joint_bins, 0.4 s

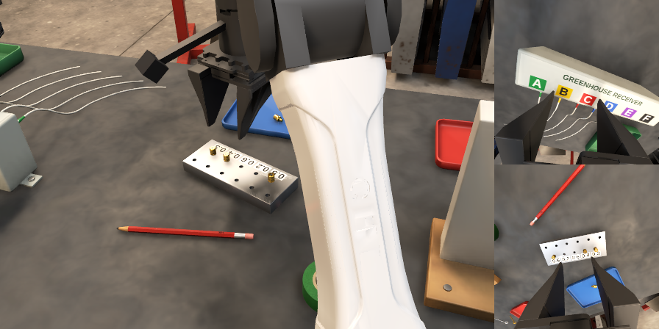R joints 24 36 64 81 90 51, 409 -107 95, 0 0 -100, 46 89 0, 50. L joints 2 23 77 78 91 3, 399 292 116, 3 2 -100, -2 100 2, 75. Camera -88 -251 443, 76 18 -63, 19 -98 -6

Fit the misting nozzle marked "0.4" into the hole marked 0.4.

127 110 134 137 128 128 168 128 128 128 128 128 128 255
